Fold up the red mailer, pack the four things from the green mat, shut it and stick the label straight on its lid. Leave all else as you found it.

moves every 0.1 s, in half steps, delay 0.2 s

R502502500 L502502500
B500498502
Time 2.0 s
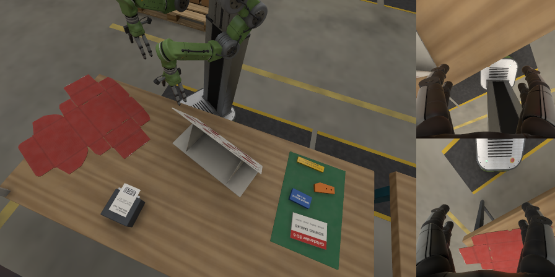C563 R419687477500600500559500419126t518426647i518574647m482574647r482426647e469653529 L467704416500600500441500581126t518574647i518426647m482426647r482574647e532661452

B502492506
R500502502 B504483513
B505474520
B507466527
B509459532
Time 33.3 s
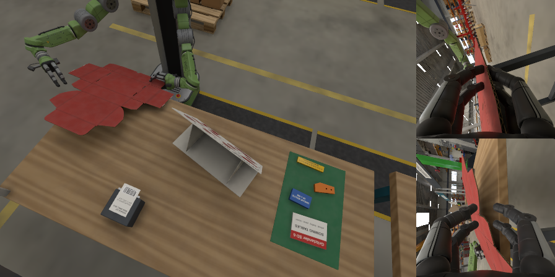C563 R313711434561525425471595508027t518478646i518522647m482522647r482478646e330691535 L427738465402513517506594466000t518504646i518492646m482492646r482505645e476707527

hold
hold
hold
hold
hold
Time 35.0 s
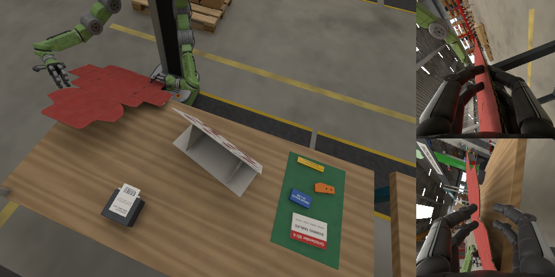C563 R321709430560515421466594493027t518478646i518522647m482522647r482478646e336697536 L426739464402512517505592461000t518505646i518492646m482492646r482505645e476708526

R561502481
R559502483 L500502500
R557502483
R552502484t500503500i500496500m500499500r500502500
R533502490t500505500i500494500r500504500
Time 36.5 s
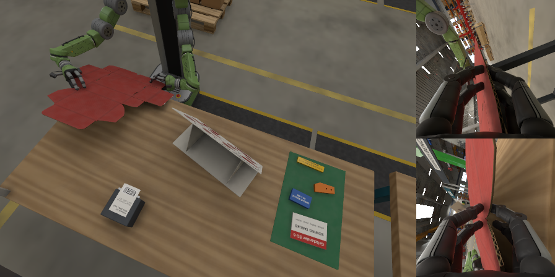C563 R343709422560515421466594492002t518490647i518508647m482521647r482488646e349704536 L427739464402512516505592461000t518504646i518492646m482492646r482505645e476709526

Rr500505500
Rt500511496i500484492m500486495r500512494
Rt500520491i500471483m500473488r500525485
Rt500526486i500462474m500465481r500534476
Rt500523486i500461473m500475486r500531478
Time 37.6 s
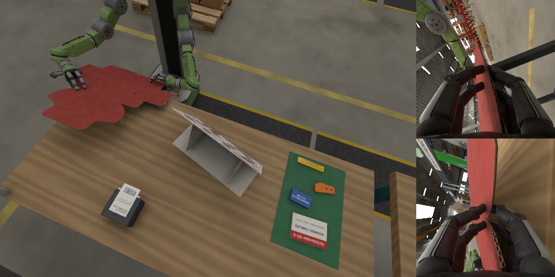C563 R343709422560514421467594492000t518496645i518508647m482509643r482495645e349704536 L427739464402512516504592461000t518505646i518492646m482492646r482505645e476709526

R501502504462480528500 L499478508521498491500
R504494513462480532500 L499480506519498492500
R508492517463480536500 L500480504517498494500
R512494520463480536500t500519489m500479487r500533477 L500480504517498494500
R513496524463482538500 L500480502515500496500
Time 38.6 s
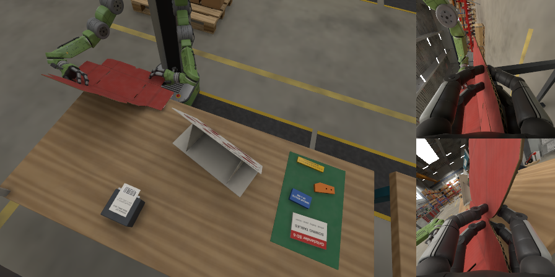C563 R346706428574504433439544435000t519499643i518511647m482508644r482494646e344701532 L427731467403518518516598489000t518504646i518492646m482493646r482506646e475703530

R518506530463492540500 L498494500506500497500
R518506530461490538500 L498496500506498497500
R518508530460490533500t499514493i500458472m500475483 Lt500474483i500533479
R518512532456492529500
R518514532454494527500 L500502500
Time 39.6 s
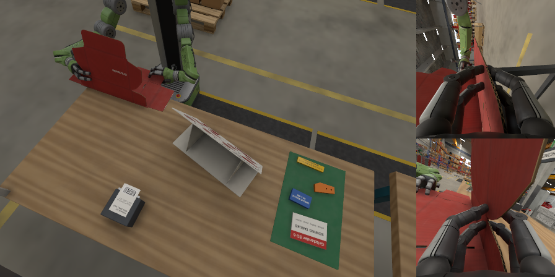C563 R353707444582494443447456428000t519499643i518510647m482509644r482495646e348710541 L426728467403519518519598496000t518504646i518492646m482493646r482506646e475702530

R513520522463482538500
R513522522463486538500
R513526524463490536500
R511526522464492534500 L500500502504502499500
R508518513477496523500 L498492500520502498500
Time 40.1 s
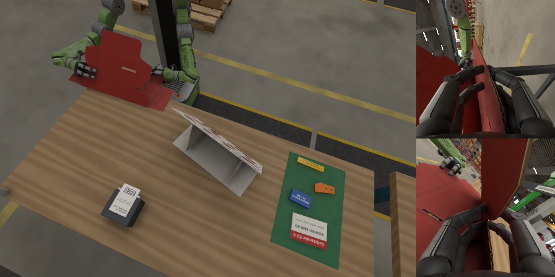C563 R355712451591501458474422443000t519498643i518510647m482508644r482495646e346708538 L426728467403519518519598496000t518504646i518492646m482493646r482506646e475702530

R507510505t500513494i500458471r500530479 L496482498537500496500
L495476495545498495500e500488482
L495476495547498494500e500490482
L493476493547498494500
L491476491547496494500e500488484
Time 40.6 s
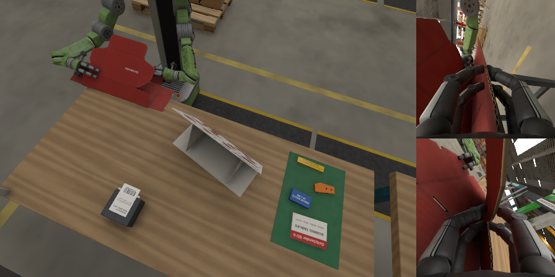C563 R356715453592505460485412454000t518498643i518510647m482508643r482494646e346709539 L427725466404517522522595521000t518505646i518492646m482493646r482505646e475699528

L489478491549494494500e499496488
L489478489549492494500e499496490
L490478487547492494500e499494490
L488480486547492494500e499498492
L488482486547490492500e497498494
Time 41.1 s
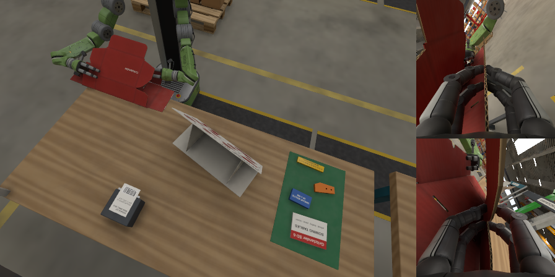C563 R356714453592505460485412454000t518498643i518510647m482507643r482494646e346709539 L426720463404513524525576560000t518504646i518492646m482493646r482505645e476697524

Rt500513494i500457470m500477484 L486482484545490491500e497496494
L486484482545488491500e497500494
L486488482546488489500e497504496
L486488480546488489500
L486488482542488489500
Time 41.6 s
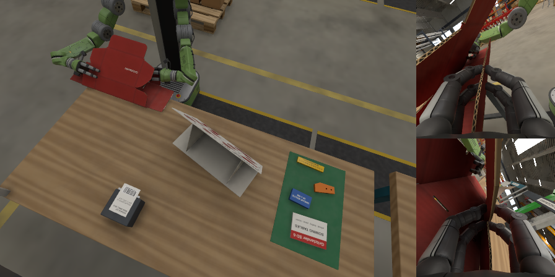C563 R356714453592505460485412454000t518498644i518510647m482507643r482494646e346709539 L424716459403512521524543587000t518504646i518491646m482493646r482505645e475697522

L487492488527492493500i500534478m500534477r500472482
hold
L492498501502498500500
hold
hold
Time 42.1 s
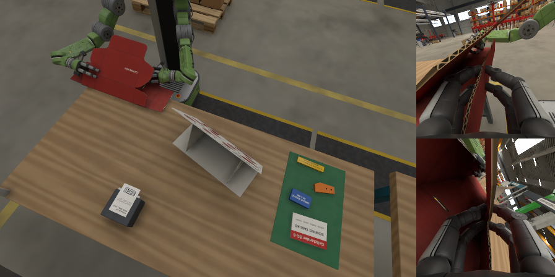C563 R355714453592505460485412454000t518498644i518510647m482507643r482494646e346710539 L423715456403514518521520596000t518503645i518491646m482492646r482504644e475696520

R505494491517506492500
R502482480537510478500 L492498501502500500500
R499478474546516471500e504496499 L491496493517496492500e497504496
R497480473544520469500i500458469m500476484r500530480 L488496484530494484500e497502490
R497482473544524467500 L486498482537492478500
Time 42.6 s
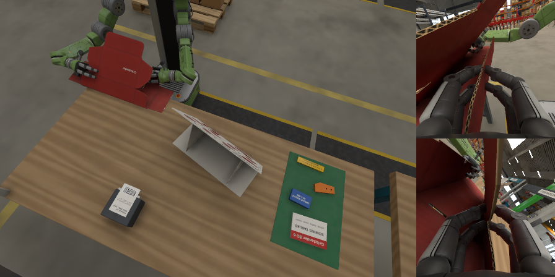C563 R355712450591502458475423441000t519497644i518509647m482508643r482495645e345709538 L422715455403515518520518596000t518503645i518491646m482492646r482504644e475696521

R495486473544526467500m500474483r500528481 L488502480539492475500t500476485m500535475r500473483
R493488471548524472500 L488502480542492473500
R494490469550518474500 L488504480540492473500
R492490465553514476500 L488506480540494473500
R492494467551510480500i500458469m500473482r500527483 L489510478538494470500
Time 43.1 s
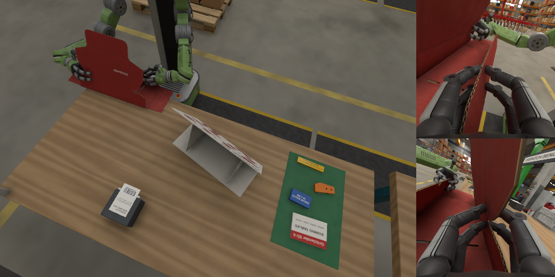C563 R352707443582497442446462425000t519497644i518509647m482510644r482496645e348710540 L420714450406527519514481597000t518503645i518491646m482492646r482505645e474694516

R495494477534508488500 L488512480538496470500e489480458
Re500498496 L488512482538498470500e489486454
L488514482538498468500t500478487i500536477m500536474e488482450
L490514485536500470500e486474452
L493510493523500479500
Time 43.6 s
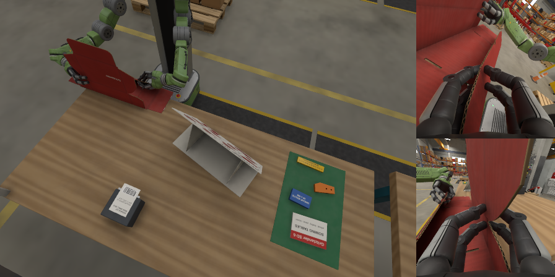C563 R350706437578503438439491422000t519496645i518508647m482510644r482496645e347708538 L418717445412539527503447585000t519502644i518490646m482492647r482505645e473689506

hold
Rr500526483 Li500537476r500475484
hold
hold
hold
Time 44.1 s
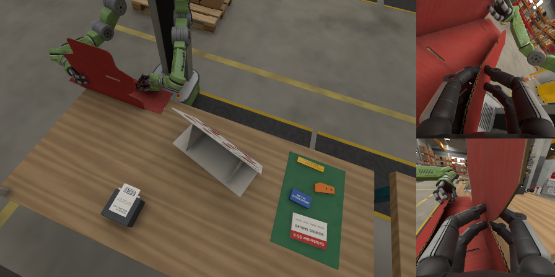C563 R350706437578503438438491422000t519496645i518508647m482510644r482496645e347708538 L417718443415543531497436577000t519502644i518490646m482491648r482503644e472686500

Ri500458468m500472481r500525484
Lt500479488m500538472r500476485
hold
L495504505499504496500
L499498512485504504500
L502492520470504514500
L505488525461504521500i500536476m500539470
L505488525459506523500
L505490525459506525500
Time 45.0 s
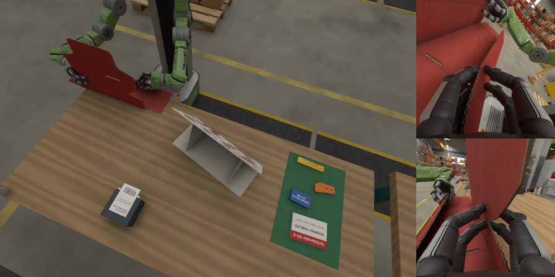C563 R350706437578503438438491422000t519496645i518508647m482510644r482496645e347708538 L418717445412539526502448585000t519502644i518490646m482491647r482504645e472689505

Rr500525485 L505494525457508525500
L507494525457508525500
L507494525457508525500
L507498525457508523500t499479489i500537475
L509502525457510523500
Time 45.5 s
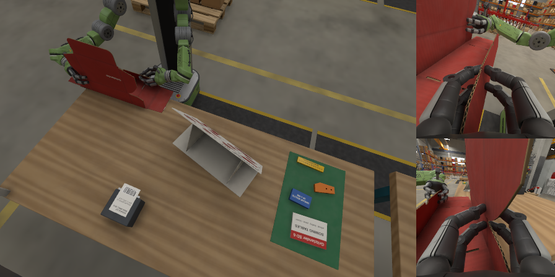C563 R350706437578503438438491422000t519496645i518508647m482510644r482496645e347708538 L420715451405526518514485598000t519503645i518491646m482492647r482504645e474696516

L509504525457512523500
L507504523459510521500t500484491i500529483m500530480r500480490
R502502500503502504500 L504502515474506513500t500494497i500511495m500511495r500493497
R502504500m500472480r501524486 L501500506489504505500t500500499i500499500m500499500r500500501
R502504500503500506500 L500500502498502502500t500501500i500499500m500499500r500501500
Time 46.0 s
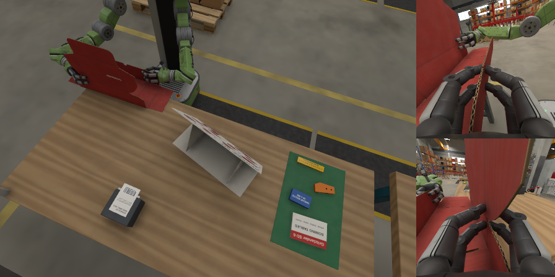C563 R350706437578504438438491422000t519496645i518508647m482510644r482496645e347708538 L422715456403514518521524595000t518503646i518491646m482492646r482505645e475701522

R502506502503500506500 Lt500501500i500499500m500499500r500501500
R504504500503502506500 Lt500502499i500499499m500498499r500502499
R504506500503502506500 Lt500507500i500495500m500495500r500506500
Lt500514500i500490500m500490500r500512501
L504502500t500507501i500497500m500497500r500505501
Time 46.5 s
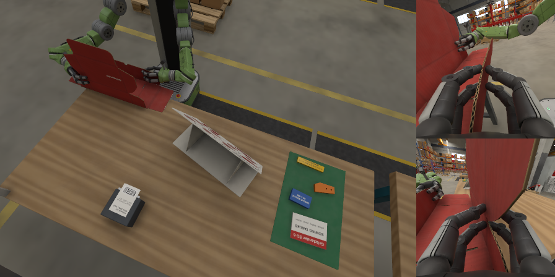C563 R350706437578507438439491422000t519496645i518508647m482509644r482495645e347707538 L422714457403513518521526594002t518506646i518488647m482489646r482507645e475701522

L527502493498500502500t500507501i500495500m500495500r500507501
L552502484496502501500t500508500i500492500m500492500r500510501
L565502478494502501500t500513500i500486500m500486500r500515501
L567504476494502501500t500516500i500483500m500483500r500518500
L572502475494502501500t500515500i500485500m500485500r500515500
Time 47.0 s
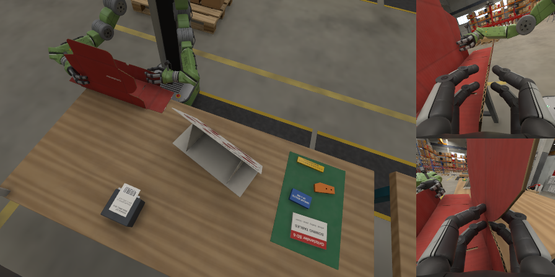C563 R350707437578507438439490421000t519496645i518508647m482509644r482495646e347707538 L429714454403513519522528593027t518521647i518478647m482479647r482520647e477700519

L574502475t500501500i500500499m500499500r500501500
L557502475t500501500i500499500m500499500r500502500
L533504474503500494500t500505500i500495500m500495500r500506500
L510508455514500486500t500513500i500487500m500487500r500513500
L494510433525500477500t500517500i500483500m500483500r500517500
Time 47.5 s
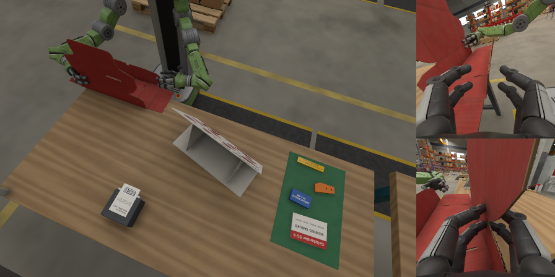C563 R350706437578508438439491422000t519496645i518508647m482509644r482495646e347707538 L446715447403512519522531592051t518533647i518466647m482467647r482533647e484695509

L483514411534498468500t500518500i500482500m500481500r500518500
L481516405537496464500t500517500i500481500m500481500r500519500
Ri501458467m501472479r501525485 L485512438523496475500t500515500i500481499m500481499r500519499
L495504477t500519499i500482499m500482499r500519499
L500502500500498496500t500512500m500487499
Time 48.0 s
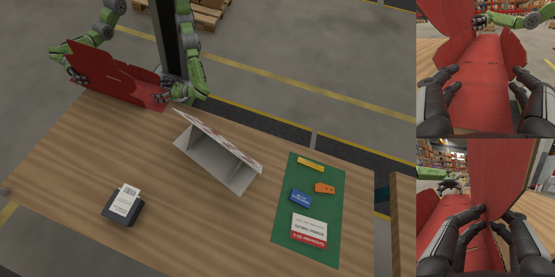C563 R350706437578508438439491422000t519496645i518508647m482509644r482495646e347707538 L443718428408528525527502596101t518558647i518441647m482442647r482558647e485687489

Lt500507500m500493500
Lt500502500
hold
hold
L498500502
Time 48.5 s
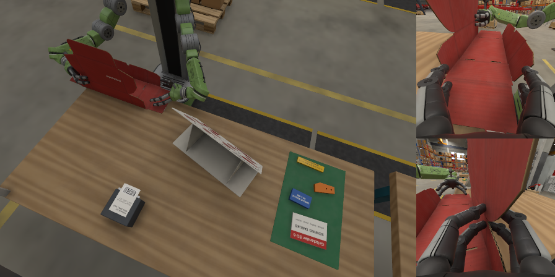C563 R350706437578508438439491422000t519496645i518508647m482509643r482495646e347707538 L443719427408531525526500597126t518574647i518426646m482426646r482574646e485686486

hold
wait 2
Lt500501499i500498499m500498499r500501499
Lt500509495i500491496m500491495r500509496
Lt500518488i500481489m500481489r500519489
Rt499515492i501458467m501472479r501525485 Lt500523484i500476485m500476485r500525485
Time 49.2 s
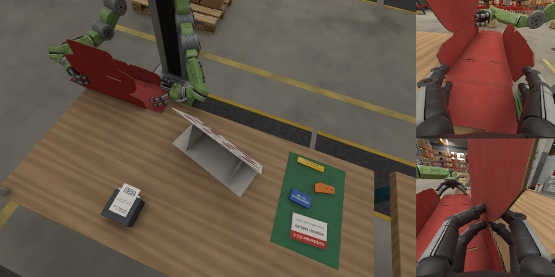C563 R350706437578508438439491421000t519496645i518508647m482509643r482495646e347707538 L443718427408531525526500597126t518575646i518425646m482425646r482575646e485686486

Lt500519485i500479486m500479486r500520486
Ri501458467m501472479r501525486 Lt500510491
hold
Lr500502498
Ri500459467
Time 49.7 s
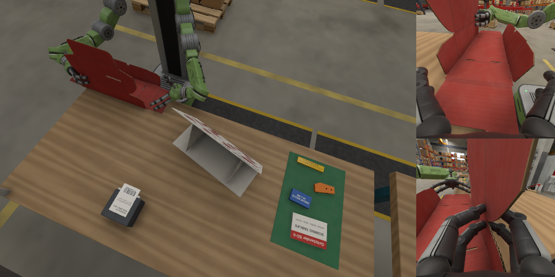C563 R350706437578508438439491421000t518496645i518508647m482509643r482495646e347707538 L443718427408531525526500597126t518601628i518398629m482398630r482601630e485686486

L494508503
L483520504500498500500
L475522507500496500500
R500506502501502504500 L472514511e486526516
L472504513e486520516
L472502513e486514514
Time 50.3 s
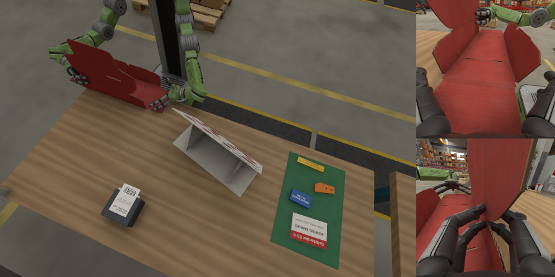C563 R350706437578508438439491421000t518496645i518508646m482509643r482495646e347707538 L440721428408531524525500597126t518601627i518398629m482398629r482602629e483689488

R500506502503500504500e500496500 L475500505e487508504
L483500492
L490502483
L491502479
R500506500501502504500 L490502485500502500500
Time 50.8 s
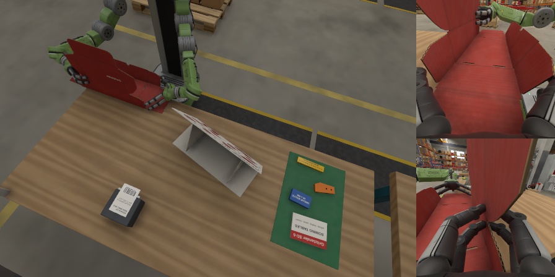C563 R350706437578509438439490421000t518495645i518507646m482509643r482495646e347708538 L433722429408531523524500597126t518601627i518398629m482398629r482602629e480693490

L491500493498506498500
L492500501499510496500
Rt499516493i501458468m501472480r501526485 L492500503499510496500t501500500
L492502503498510498500
L492500503498512498500
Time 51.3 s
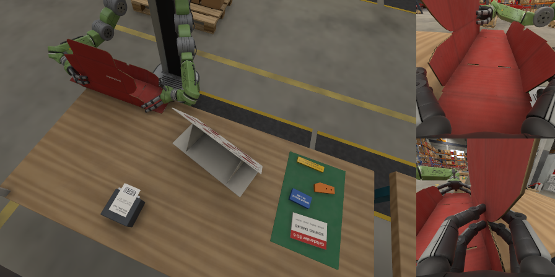C563 R350706437578509438439490422000t518495645i518507646m482509643r482494646e347708538 L431722426409532527529500596126t518601627i518398629m482398629r482602629e479689484

L496498503499508494500i500507504m500507504r500493504
R502508502501500504500 L502494502497504490500i500513508m500513508r500487508
L508492503496500487500m500512507r500487508
L510490501494500485500i500496497m500511507r500488508
R502508500503502504500 L510494501496500487500m500510507r500489508
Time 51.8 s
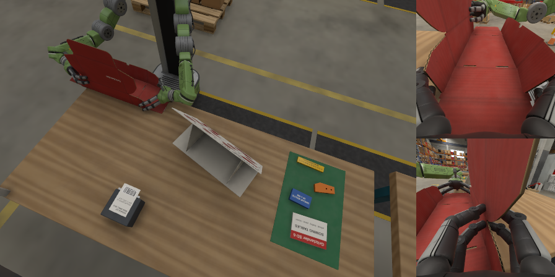C563 R350706437578510438439490421000t518495645i518507646m482509643r482494646e347708538 L430721426413536533536500593126t519601627i518403633m482404633r482596633e478686481

L504496500497500492500m500513508r500488507
L500498502m500510506r500488507
L496500501499502496500t499496503i500506504m500507503r500493503
L496500501499502496500t500488508i500519512m500520506r500480506
L496500501499500496500t500480512i500533517m500536508r500464507
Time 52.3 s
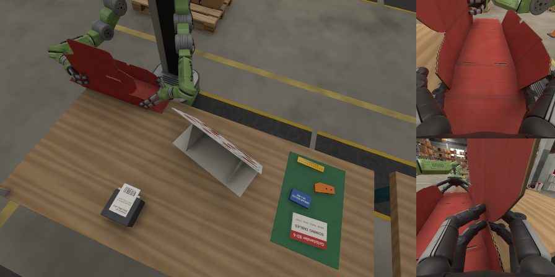C563 R350706437578510438439490422000t518495645i518507646m482509643r482494646e347707538 L432720426417545532535500593126t519601627i518400630m482419643r482580643e478685483

L498502502499500496500t500480511i500535515m500539507r500460506
Ri501459468m501472480r501526484 L498502502499500496500t500478510i500540509m500537504r500461503
R502508502503500504500 L498500502499500496500t500474510i500536505m500534498r500467497
Lt500479508i500525503m500522496r500481496
L498498502499500496500t500474506i500525497m500522490r500482490
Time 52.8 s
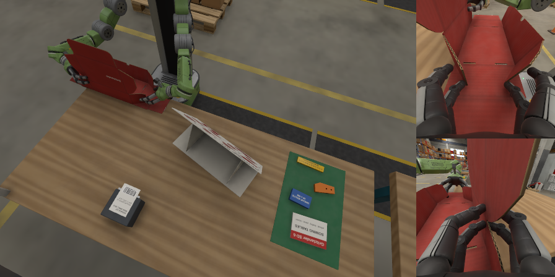C563 R350706437578510438439490422000t518495645i518507646m482509643r482494646e347707538 L431720426419549532536500593122t519577641i518439648m482456651r482541651e477684483

R502508500501502504500 L498500502499500496500t500476500i500518495m500511492r500490493
L498500502499500496500t500482497i500511495m500504496r500496496
R502508502503502504500 L498500504499500496500t500493497i500496498m500493502r500507502
L498500504499500496500t500500499i500492500m500490503r500509503
L498500504499500496500
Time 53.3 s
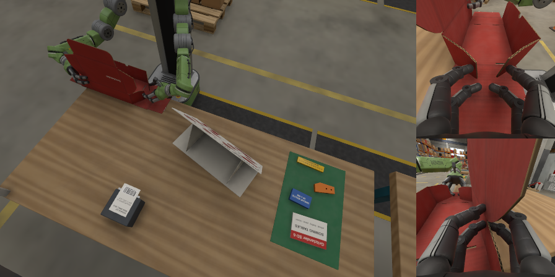C563 R350706437578511438439489422000t518495645i518508646m482508643r482494646e347707538 L431719426420552531536500593055t519542648i518471647m482485642r482514642e476684484

L498500502499500496500t500495500i500497500m500484502r500517502
L496500501499500496500t500499500i500494500m500481502r500520502
R502510502503500506500 L498500502498500498500t500501500i500493500m500483501r500519501
Lt500503500i500494500
Lt500503500
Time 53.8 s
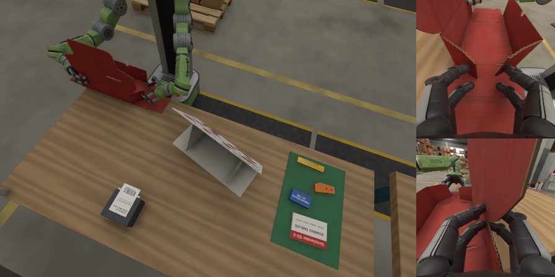C563 R350706437578511438439490422000t518495645i518508646m482509643r482494646e347707538 L430719426423556530536500593061t519540647i518463647m482467646r482532646e475684485

R500502502500500500500 Lm500498500
hold
hold
hold
Rt500517492i501459468m501473480r501527483
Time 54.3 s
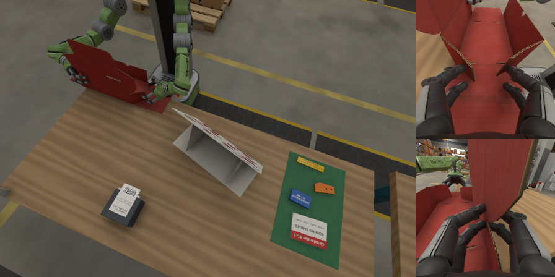C563 R350706437578511439439490421000t518495645i518507646m482508643r482494646e347707538 L430719426423556530536500593070t519543647i518457647m482458647r482543646e475684485

L495500505
R502506502503502508500 L482500512498500498500
R504510502505504511500 L470500516499500496500
L464500518
L464502516
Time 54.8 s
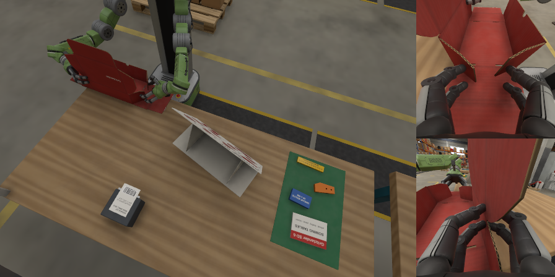C563 R350706437578513438439489421000t519496645i518508646m482508643r482494646e347707538 L428719427423557530536500593071t519544647i518457647m482457647r482543646e474685486

R502512500 L464504516
L464504516t499504499i500496500m500495500r500504500
L462506515t499511499i500489500m500490500r500510500
L462504515t499516499i500483500m500487500r500513500
L460504515t500515499i500483499
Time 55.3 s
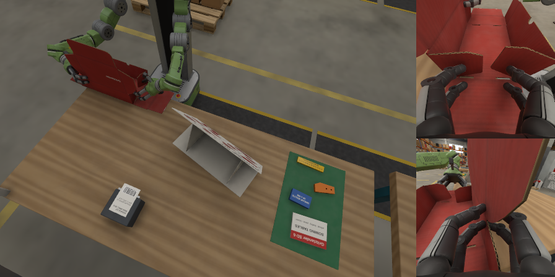C563 R350706437577514438439489422000t519496645i518508646m482508643r482494646e347708538 L419719431424557530536500593073t518545646i518456646m482455647r482545646e470687490

L460504515t500511499i500486499
L460504515t501506500i500491499
L462502515t501502500i500495499
L462502515t501499500i500498499
L466502514t501498501i500500499
